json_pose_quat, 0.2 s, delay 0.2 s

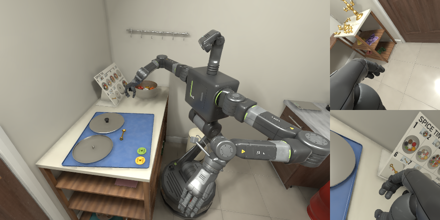R 391 -416 153, 0 0 -100, 71 -70 0, 28, tips 15 26 124, 24 68 126, 6 68 125, -10 40 66, -22 39 60. L 377 452 168, 0 0 -100, -94 -34 0, 96, tips 15 12 123, 21 -106 124, 4 -106 125, -13 -107 122, -28 -104 102. Base. Camera 620 681 747, -37 -75 -55, -91 41 5
{"right": {"position": [0.391, -0.416, 0.153], "rotation": [0.001, -0.923, -0.385, 0.000], "gripper": 0.028, "thumb": [0.015, 0.026, 0.124], "index": [0.024, 0.068, 0.126], "middle": [0.006, 0.068, 0.125], "ring": [-0.010, 0.040, 0.066], "little": [-0.022, 0.039, 0.060]}, "left": {"position": [0.377, 0.452, 0.168], "rotation": [0.001, 0.818, -0.575, 0.001], "gripper": 0.096, "thumb": [0.015, 0.012, 0.123], "index": [0.021, -0.106, 0.124], "middle": [0.004, -0.106, 0.125], "ring": [-0.013, -0.107, 0.122], "little": [-0.028, -0.104, 0.102]}, "base": [0.000, 0.000, 0.000]}

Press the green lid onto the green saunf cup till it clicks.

{"right": {"position": [0.418, -0.327, 0.153], "rotation": [0.001, -0.849, -0.528, -0.002], "thumb": [0.015, 0.025, 0.124], "index": [0.024, 0.069, 0.126], "little": [-0.021, 0.040, 0.059]}, "left": {"rotation": [0.001, 0.818, -0.575, 0.002]}}
